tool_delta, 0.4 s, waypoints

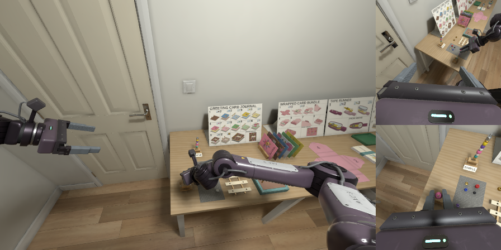R -1 572 336, -32 78 54, 86 0 51, 19. L -335 316 313, 62 62 48, 59 5 -81, 110. Base. Camera 735, 0 63 78, 100 0 0

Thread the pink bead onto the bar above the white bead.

R507493504502500498481 L500501500500500500500 B500500500
